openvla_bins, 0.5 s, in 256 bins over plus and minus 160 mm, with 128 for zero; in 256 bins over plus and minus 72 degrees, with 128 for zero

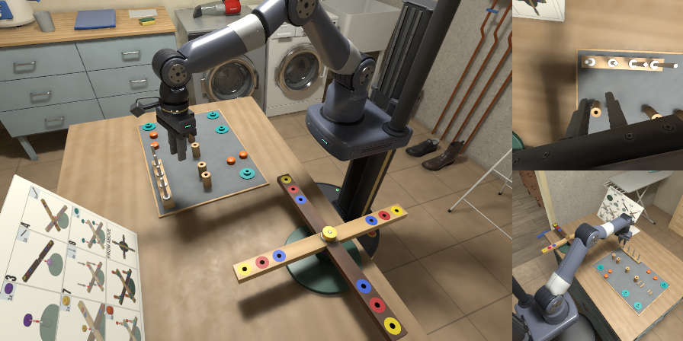R -207 -47 759, -10 79 61, -68 -50 53, 27. Base. Camera 636, 2 -74 -67

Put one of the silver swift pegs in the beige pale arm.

66 117 166 128 128 128 62 128 128 128
